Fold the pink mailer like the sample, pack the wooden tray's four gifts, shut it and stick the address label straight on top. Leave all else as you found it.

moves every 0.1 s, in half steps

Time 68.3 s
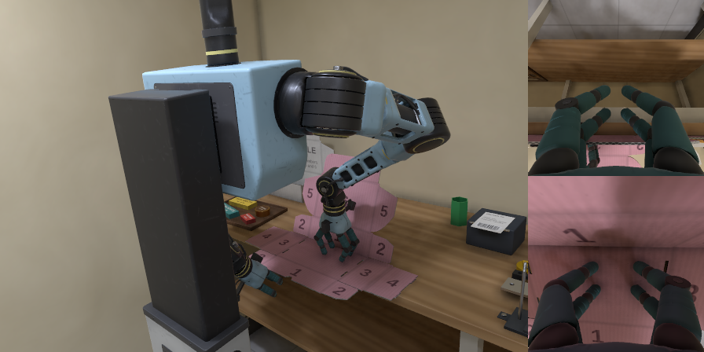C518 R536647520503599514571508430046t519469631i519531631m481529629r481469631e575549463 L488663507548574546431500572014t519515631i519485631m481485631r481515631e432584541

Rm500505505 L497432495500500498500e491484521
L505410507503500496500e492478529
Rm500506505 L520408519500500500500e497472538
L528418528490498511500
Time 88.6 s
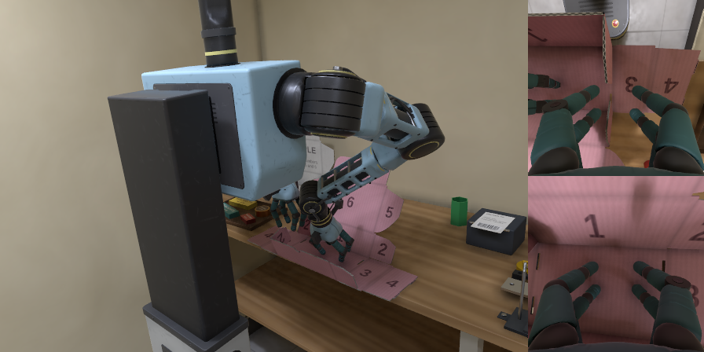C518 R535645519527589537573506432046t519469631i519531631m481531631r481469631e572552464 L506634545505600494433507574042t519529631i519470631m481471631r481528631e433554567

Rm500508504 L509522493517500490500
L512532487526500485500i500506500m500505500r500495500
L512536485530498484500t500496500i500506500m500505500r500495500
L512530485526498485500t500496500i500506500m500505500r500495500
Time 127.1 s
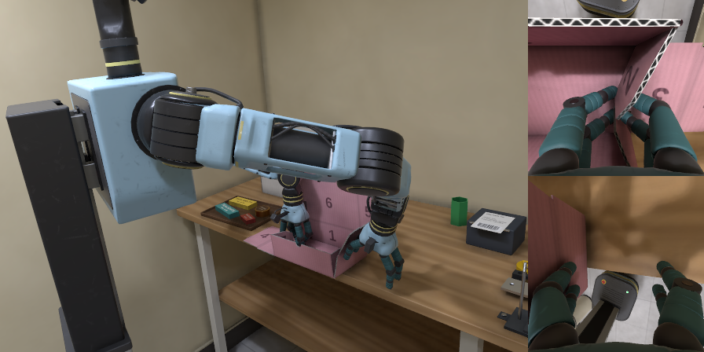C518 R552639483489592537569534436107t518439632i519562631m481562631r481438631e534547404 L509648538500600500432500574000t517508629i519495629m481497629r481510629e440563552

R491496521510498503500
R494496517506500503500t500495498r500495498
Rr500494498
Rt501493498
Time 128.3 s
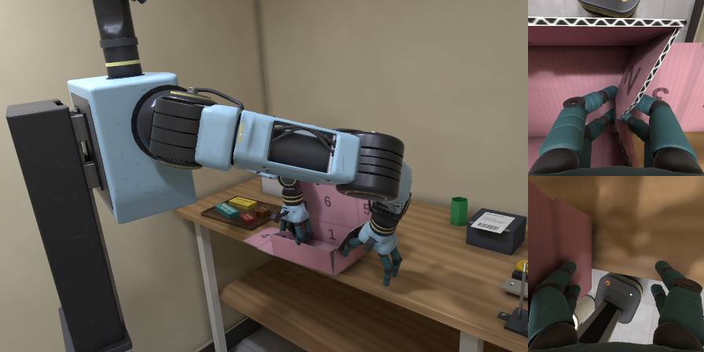C518 R552638485487590541569539439099t519442632i519557631m481557631r481441631e534549403 L509648538500600499432501573000t517508629i519496629m481497629r481510629e440563553

R494498515508500503500t500511500i500488500m500488500r500511500
R494498517509498505500t500510500i500489500m500489500r500512500
R494496517509498505500t500510499i500489500m500488500r500512500
R493494519511498506500t500509499i500489500m500488500r500512500
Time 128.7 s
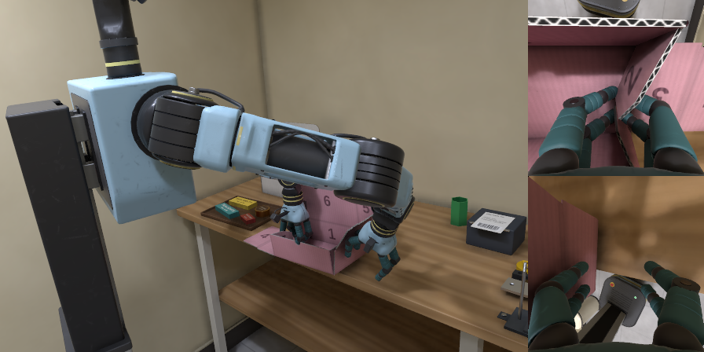C518 R551637487483587547568545442070t519458632i519544631m481543631r481455631e533551402 L509648538501600499432501573000t517508629i519496629m481497629r481511629e440563553

R493490523511498506500t500509499i500490500m500490500r500512500
R490484527513496508500t500507499i500488499m500488499r500512499
R488482527513496508500t500516497i500475495m500475495r500525495
R488480529513496508500t500521495i500467491m500467491r500532491
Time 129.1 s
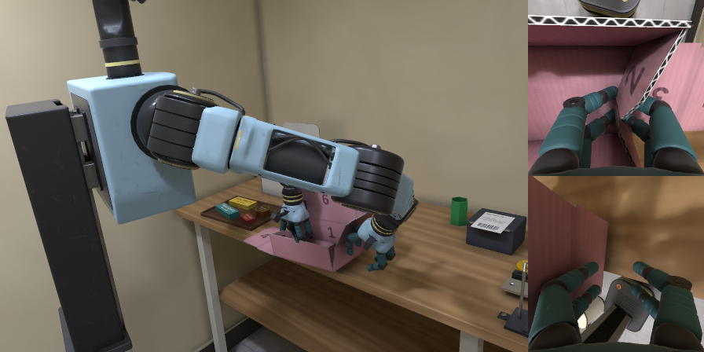C518 R549634490478581554568552448035t519474629i519525629m481524629r481475629e532553401 L509648538501600499432501573000t517509629i519496628m481497628r481511629e440563553

R486482528511498506500t500495501i500505501m500506501r500496501
R484488528t500485503i500516503r500485503
R480492530t500479503
R473496533496500499500t500486501
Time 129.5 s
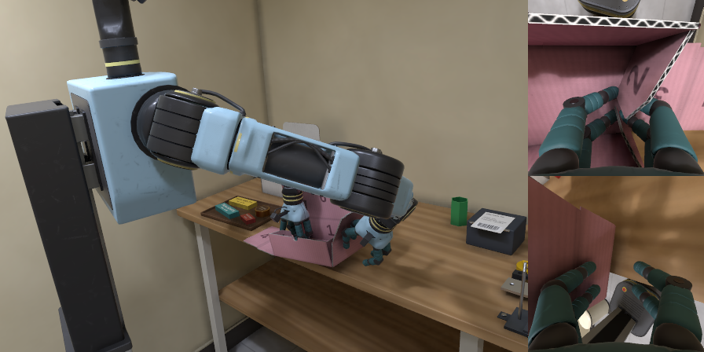C518 R547632493476578558567557451053t519464632i519533631m481533631r481468631e532554400 L509647538501600499432501573000t517509630i519497628m481498628r481512630e440563553

R467498536t500490500
R462498539492500497500t500493500
R458500545493500495500
R455502548491500495500t500492500e507476535
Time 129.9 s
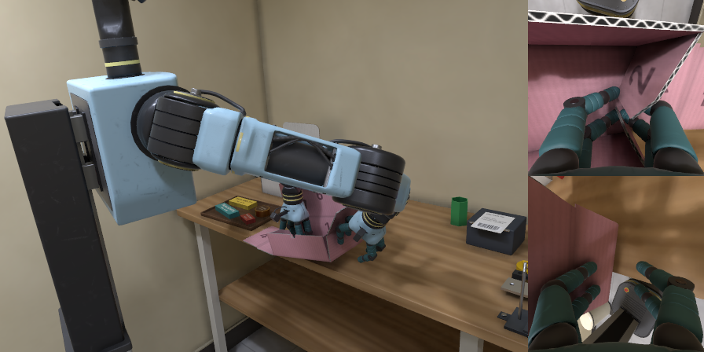C518 R544630496477578558566556450050t518469631i519535631m481535631r481471630e532553402 L509647538500600500432500573000t517511630i519498627m481500627r481513630e440563553

R455506550485502490500t500489500r500495501e510468548 Li500525485m500523485r500470483
R506506501500500502500t500486501r500491502e499506494 L501504506498500500500
Rt500483501r500487502
Rt500481501r500484502
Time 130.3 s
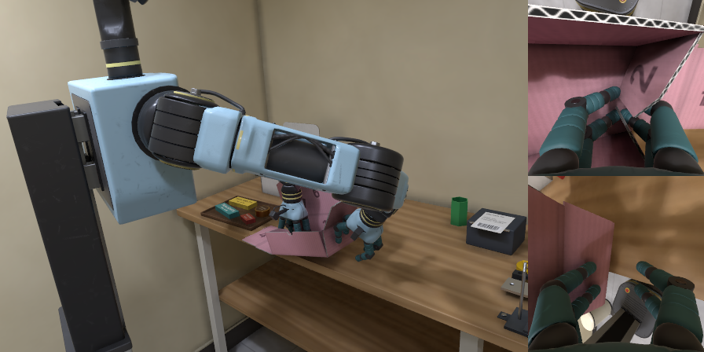C518 R544630497476578558566557451054t518465631i519535631m481535631r481468631e532552402 L508647540499600499432500573000t518511630i519499628m481500628r481514630e439562554

Rt500486500r500488501
hold
R496502497498500498500 L499510496502500498500
R501510496t500495500 L499510496503500496500
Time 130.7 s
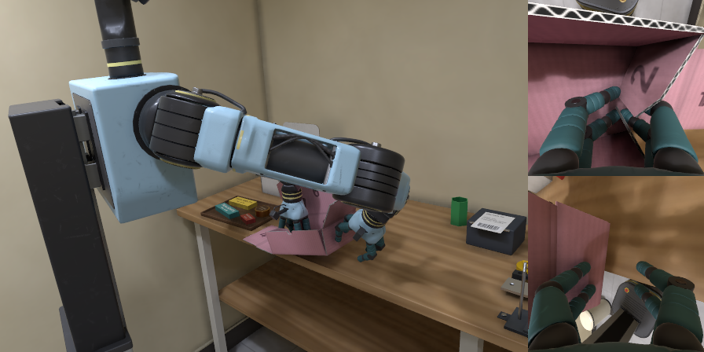C518 R545630496477578558566556451060t518459631i519535631m481535631r481462632e532552401 L508647540500600500432500573000t518512630i519499628m481500628r481514630e439562554

R503516494t501496500r500496500 L499512496505500495500
R505520491498500500500t501498500r500497500 L499512496
R505522491498500500500t501499501r500499500 L499512496505500495500m500523483
R506522489t500500501 L497514495505500495500
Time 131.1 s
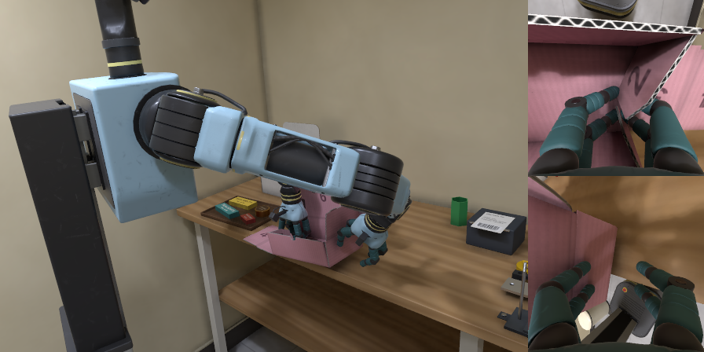C518 R546634495477579557567556450060t519459632i519535631m481535631r481460632e532554401 L508647540502600502432500573000t517510630i519497629m481499628r481513630e439562554

R508522489498500500500t500501500r500501500 L497510495505500493500i500526482m500524482
R508522487498500498500t500501500r500503500 L497508495505502493500
R510520485498500500500t500502500r500504500 L495508495505500493500
R512518484502498502500 L494510497505500495500i500528480m500526481
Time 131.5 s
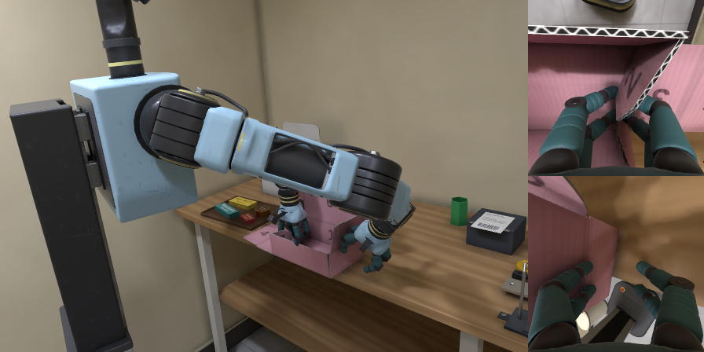C518 R548637493477579556567555450056t519463632i519535631m481535631r481463632e531556402 L508648540505600505432500573000t517509630i519496630m481499629r481512630e437562555

R515512482507496507500t500502500 L494510497505500495500
R517506480513494512500t499501499 L494510497505500495500
R519500478516494514500 L494512497505500493500
R521498479518494517500t500500499 L492512497505500493500t501480490i500529479r500472484
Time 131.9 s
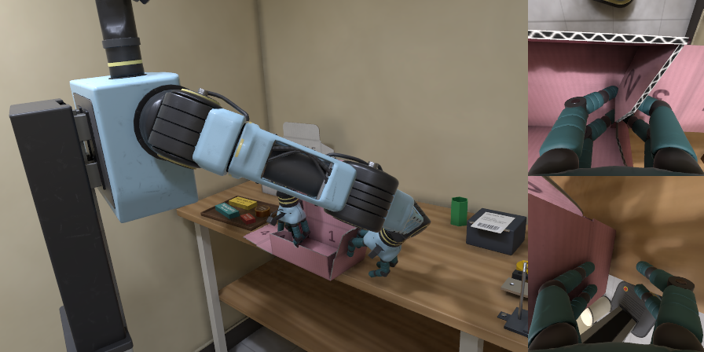C518 R551638489470574561564563456055t518464631i519535631m481535631r481464632e529559401 L508648540507599507432500573000t517509630i519496630m481499629r481512630e437562555

R521496479518494517500 L492514497505500493500
R521496481518494517500t500501500 L492516497505500495500
R516496484516496514500 L492516497505500495500t501480489i500528481m500525482r500471483
hold
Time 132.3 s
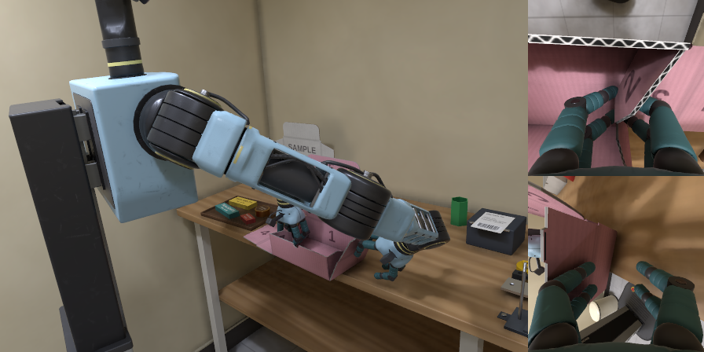C518 R554637486462564567559572465054t518465631i519535631m481535631r481464632e527563404 L508648539510599509432500573000t517509629i519496630m481499629r481512630e436563555

R503498496
hold
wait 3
R498498498
hold
